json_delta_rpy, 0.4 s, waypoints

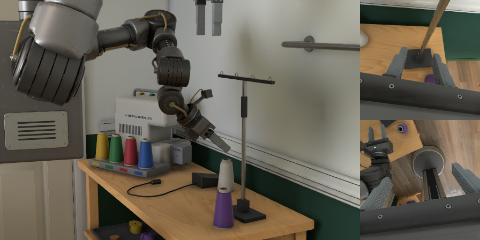R 456 25 539, 0 0 -100, 0 -100 0, 110. L 561 200 212, 74 0 -67, -2 -100 -3, 45. Base. Camera 39 -1218 544, 26 95 -17, 96 -27 0

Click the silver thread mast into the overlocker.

{"right": {"position": {"x": 0.0, "y": 1.8, "z": 0.0}}, "left": {"position": {"x": 25.7, "y": -13.8, "z": -16.7}, "rotation": {"roll": -1.3, "pitch": -2.7, "yaw": 1.0}}}
